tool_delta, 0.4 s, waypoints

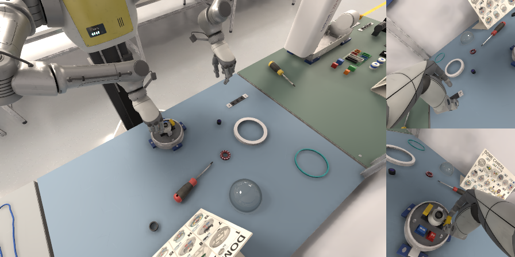R -166 625 457, 0 100 0, 55 0 -83, 10, tips 15 32 134, 17 68 135, 7 48 68, -11 46 60. L 98 561 672, 0 100 0, -59 0 81, 22, tips 14 -24 134, 16 -78 135, 7 -47 80, -11 -43 71. Base. Camera 705, -3 81 59, 100 4 0

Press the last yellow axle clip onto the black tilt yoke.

R500499501500500500503t500498500i499502500m500500500r500500500 L500500500500500500499t500499500i500500500m500500500r500500499 B500500500
